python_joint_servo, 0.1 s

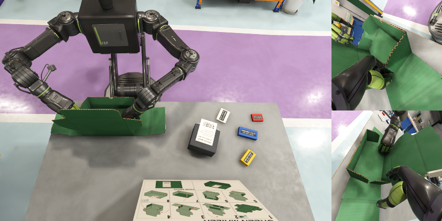R joints 83 43 -60 92 91 -78 -25, 536 -154 917, 17 -7 -98, 36 93 -1, 81, tips 15 -1 124, 21 95 126, 4 94 125, -13 96 122, -28 96 106. L joints 86 37 -80 84 101 -66 -63, 559 113 821, 35 8 -94, 15 98 13, 0, tips 17 -37 124, 25 -49 125, 4 -50 124, -12 -47 121, -27 -48 108. Torso joints 247. Base. Camera 922 244 1657, -46 3 -89, 5 100 2
right.servo_j([1.454, 0.744, -1.041, 1.608, 1.580, -1.369, -0.429])
right.gripper.move(0.081)
right.move_thumb(0.015, -0.001, 0.124)
right.move_index(0.021, 0.095, 0.126)
right.move_middle(0.004, 0.094, 0.125)
right.move_ring(-0.013, 0.096, 0.122)
right.move_little(-0.028, 0.096, 0.106)
left.servo_j([1.502, 0.646, -1.405, 1.460, 1.760, -1.147, -1.091])
left.gripper.move(0.000)
left.move_thumb(0.017, -0.037, 0.124)
left.move_index(0.025, -0.049, 0.125)
left.move_middle(0.004, -0.050, 0.124)
left.move_ring(-0.012, -0.047, 0.121)
left.move_little(-0.027, -0.048, 0.108)
torso.move(0.247)
base.move(0.000, 0.000, 0.000)

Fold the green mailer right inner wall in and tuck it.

right.servo_j([1.434, 0.787, -1.014, 1.630, 1.571, -1.374, -0.299])
right.move_index(0.021, 0.094, 0.126)
right.move_middle(0.004, 0.095, 0.125)
right.move_ring(-0.012, 0.096, 0.122)
right.move_little(-0.028, 0.097, 0.106)
left.servo_j([1.485, 0.641, -1.417, 1.451, 1.756, -1.148, -1.103])
left.move_thumb(0.019, -0.065, 0.112)
left.move_index(0.019, -0.036, 0.119)
left.move_middle(0.005, -0.046, 0.122)
left.move_ring(-0.012, -0.046, 0.120)
torso.move(0.250)
